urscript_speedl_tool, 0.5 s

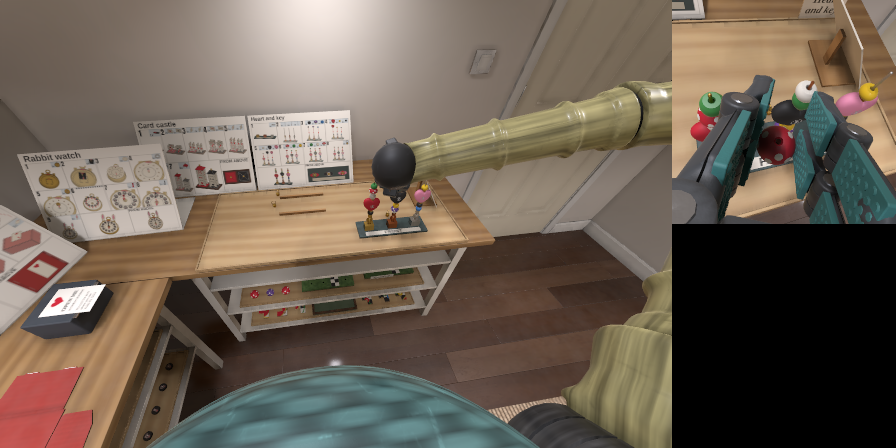R 164 405 573, 23 66 72, 95 1 -31, 26. Base. Head -7 45. Camera 651, 0 71 71, 100 0 0

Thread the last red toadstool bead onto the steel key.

speedl(in_tool([0.108, 0.146, 0.062, -0.08, -0.03, 0.09]), a=5)
rq_move(209)
set_base([0.000, 0.000, 0.000])
set_head([0.00, 0.00])
